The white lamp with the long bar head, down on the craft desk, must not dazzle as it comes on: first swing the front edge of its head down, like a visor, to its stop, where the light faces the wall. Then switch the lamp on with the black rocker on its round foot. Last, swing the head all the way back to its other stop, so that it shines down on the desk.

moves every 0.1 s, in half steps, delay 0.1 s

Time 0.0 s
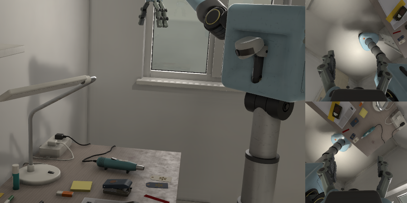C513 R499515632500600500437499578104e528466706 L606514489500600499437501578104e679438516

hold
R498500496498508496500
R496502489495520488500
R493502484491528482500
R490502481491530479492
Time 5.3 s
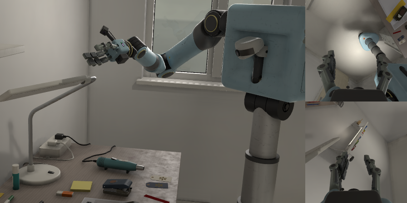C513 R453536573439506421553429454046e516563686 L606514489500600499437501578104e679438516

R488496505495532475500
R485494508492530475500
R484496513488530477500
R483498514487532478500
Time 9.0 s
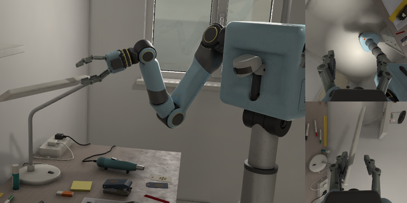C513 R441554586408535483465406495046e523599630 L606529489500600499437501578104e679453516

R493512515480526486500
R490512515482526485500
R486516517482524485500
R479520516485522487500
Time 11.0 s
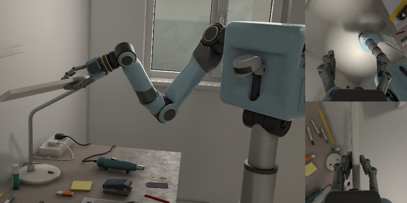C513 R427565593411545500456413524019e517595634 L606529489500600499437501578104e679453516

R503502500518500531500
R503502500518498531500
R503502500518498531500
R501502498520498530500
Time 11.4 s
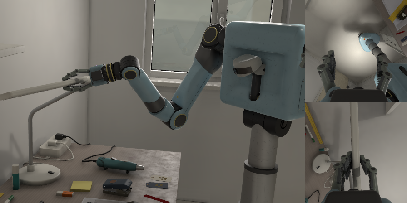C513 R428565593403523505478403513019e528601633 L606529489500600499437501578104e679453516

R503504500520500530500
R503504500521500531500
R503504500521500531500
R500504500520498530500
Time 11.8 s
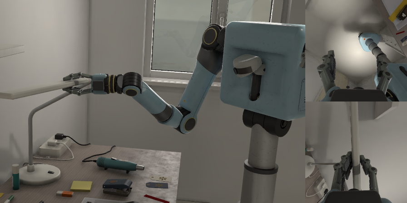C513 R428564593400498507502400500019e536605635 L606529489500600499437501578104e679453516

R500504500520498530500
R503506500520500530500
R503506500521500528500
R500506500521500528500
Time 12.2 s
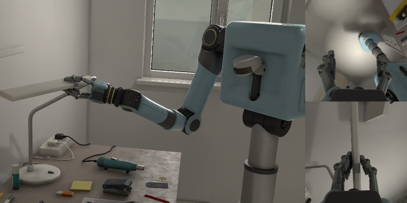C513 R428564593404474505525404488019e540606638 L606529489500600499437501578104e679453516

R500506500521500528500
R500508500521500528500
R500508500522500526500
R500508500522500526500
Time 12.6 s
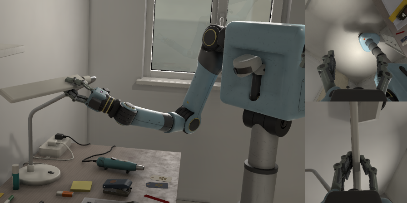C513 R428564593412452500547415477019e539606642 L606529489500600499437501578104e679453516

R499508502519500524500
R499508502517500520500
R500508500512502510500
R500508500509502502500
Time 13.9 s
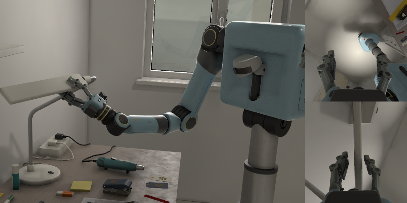C513 R428565593421439495559426468046e537605644 L606529489500600499437501578104e679453516

R540530489497500495500
R561552486493500489500
R573568488492500485500
R557574501490502478500
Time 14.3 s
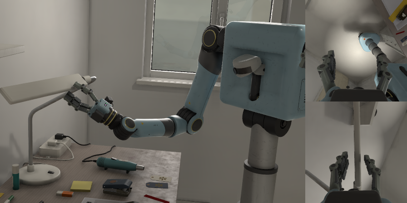C513 R437573591418444496555422470046e549608642 L606529489500600499437501578104e679453516

R524574518488504471500
R496570530484506466460
R485568537483506465460
R483568536483506465460
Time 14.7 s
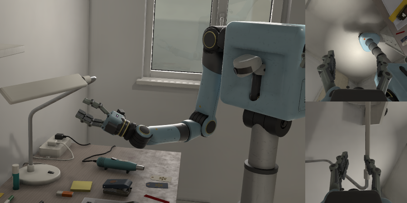C513 R441588595407463504536409477044e556609643 L606529489500600499437501578104e679453516

R485568537483506465460
R482568537484506463500
R479566537484506463500
R476566538484506463500
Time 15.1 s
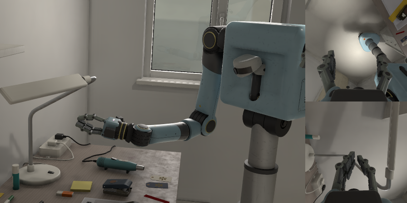C513 R437603602401489510510401487000e555609647 L606529489500600499437501578104e679453516

R473568538484506463500
R471568538483506465500
R468566538483506465500
R465566539484506463500
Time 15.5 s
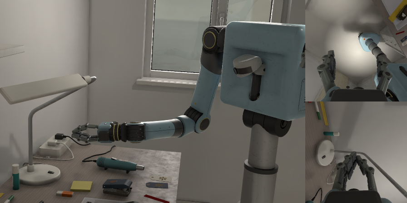C513 R431617610402515513484401499000e547607653 L606529489500600499437501578104e679453516

R465568539484506463500
R462566539484506463500
R462566539484506463500
R459566539482506462500
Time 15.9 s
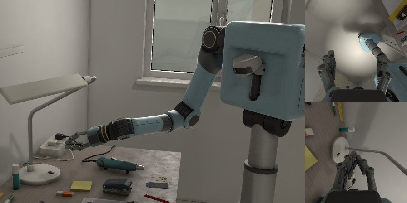C513 R422632618410542514459409510000e536603658 L606529489500600499437501578104e679453516

R459566539482504462500
R461564537483504465500
R462564536483506465500
R465558533484506466500
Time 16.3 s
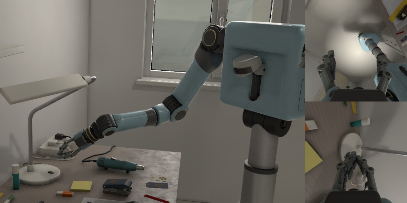C513 R413646626425565511438425521000e523597658 L606529489500600499437501578104e679453516

R469548531486504470500
R479534522490502478500
R491514511
hold
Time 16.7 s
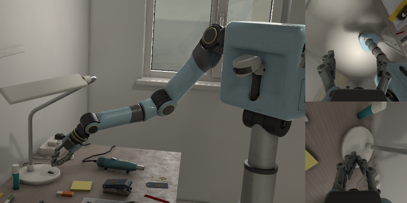C513 R407655631439579507425440529000e514592656 L606529489500600499437501578104e679453516

hold
hold
R480512499
R463524498500498500500
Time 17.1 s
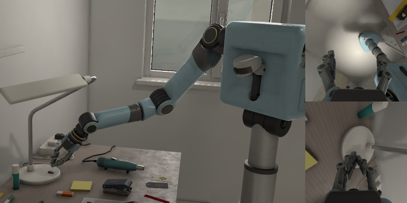C513 R407655631439579506425440529000e513592654 L606529489500600499437501578104e679453516

R464526496
R478526498
R491524498
R498522499
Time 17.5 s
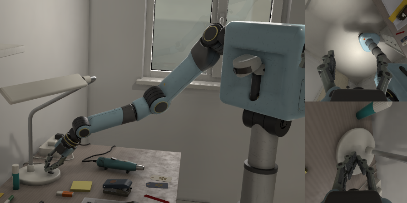C513 R400661631439579506425440528000e507588646 L606529489500600499437501578104e679453516

R500512500
R503508500500500500500
R503508500500500500500
hold
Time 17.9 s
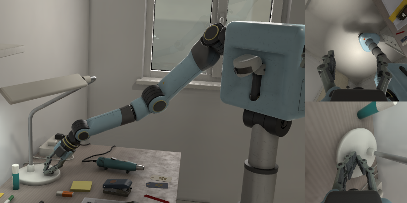C513 R400663631438578506426439528000e507587645 L606529489500600499437501578104e679453516

hold
R514474499500500500500
R526442493502500504500
R538420482507498516500
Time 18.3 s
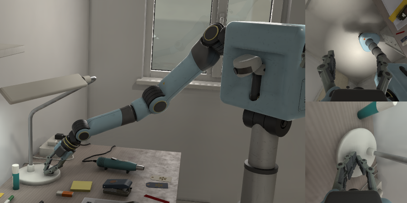C513 R402659630438578507426439527000e511591650 L606529489500600499437501578104e679453516

R546420470511496527540
R549426463513494534540
R546430461516494537540
R546432461516494537537
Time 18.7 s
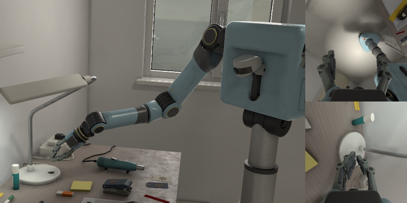C513 R412643624424564510439423520015e525598658 L606529489500600499437501578104e679453516

R546432461516494537500
R546430461518494538500
R546430461516496540500
R543430461516496540500
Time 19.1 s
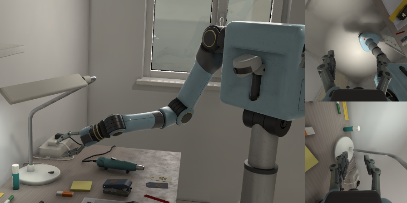C513 R421629616409540512461408508046e539604657 L606529489500600499437501578104e679453516

R541430461516494537500
R538428461516494537500
R535430461516494540500
R532430462516494540500
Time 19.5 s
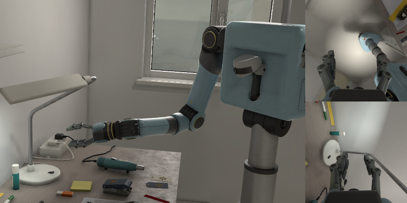C513 R430614609402514512486401497046e549608651 L606529489500600499437501578104e679453516

R531430460518494538500
R528428461516494537500
R524428462515494538500
R521428463516494540500
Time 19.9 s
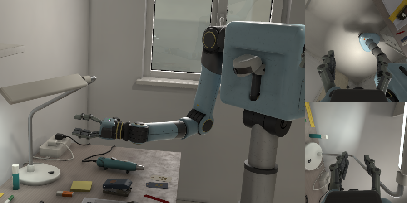C513 R436600601401486508513402486046e555609646 L606529489500600499437501578104e679453516

R519428461518494538500
R518428463518494538500
R520430464515494538500
R517436467514494536500
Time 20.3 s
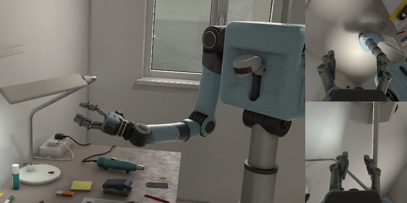C513 R440586593409459502539411476046e555609642 L606529489500600499437501578104e679453516

R513446472512494529500
R509466484509496518500
hold
hold
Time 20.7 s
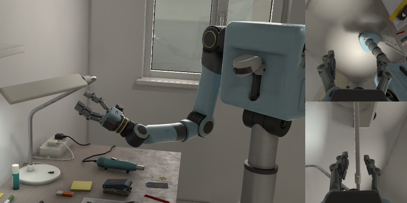C513 R443576588417445496554421471046e553609640 L606529489500600499437501578104e679453516

hold
R476480506
R453462513499500502500
R440452515
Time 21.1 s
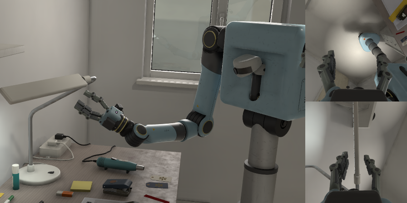C513 R440574589417444496555421471046e548608641 L606529489500600499437501578104e679453516

R444458513500498500500
R454462511
R465470510
R481482505
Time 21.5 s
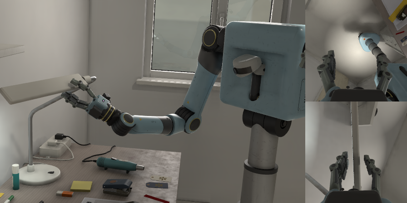C513 R429565592418443495556422472046e538605644 L606529489500600499437501578104e679453516

R493496502
hold
R502500501500500500467
hold
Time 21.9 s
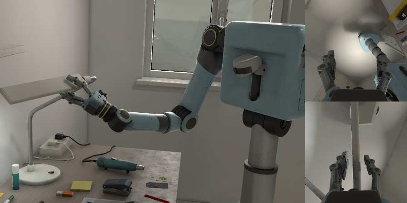C513 R427564592417444495555422472046e537605644 L606529489500600499437501578104e679453516

hold
hold
hold
hold
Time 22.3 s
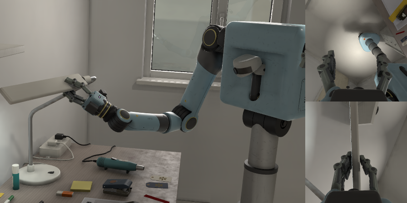C513 R427564592418444495555422472019e537605644 L606529489500600499437501578104e679453516

R499500502497500497500
R499500502492502488500
R499500502487502476490
R499498502483500470500
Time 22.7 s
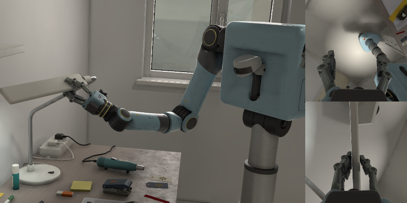C513 R427564592414449497550417474019e538606643 L606529489500600499437501578104e679453516

R500498500482500469500
R500498500480500470500
R500498500480500470500
R500496503480500470500
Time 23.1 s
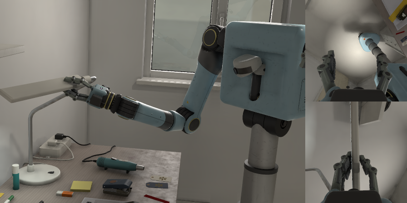C513 R427564592404471501528405485019e539606640 L606529489500600499437501578104e679453516

R500496503480500470500
R499496502482502472500
R499496502482502472500
R499496502480502470500
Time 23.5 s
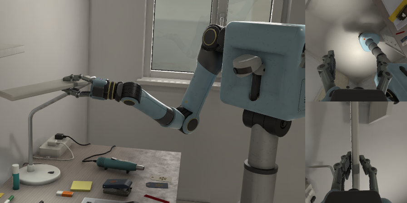C513 R427564592400495503505400497019e536605637 L606529489500600499437501578104e679453516

R499496502480502470500
R499496502480502470500
R499494502482502472500
R499494502482502472500
